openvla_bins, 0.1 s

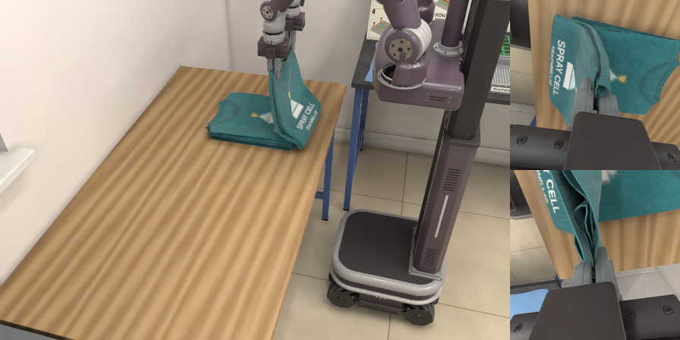R 125 -437 1783, 4 77 64, -96 -14 23, 8. L 63 -311 1636, 4 76 64, -96 -15 24, 10. Base. Camera 1090, -4 -76 -65

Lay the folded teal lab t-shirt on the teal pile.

123 131 133 128 128 128 17 123 132 133 128 128 128 20 128 128 128
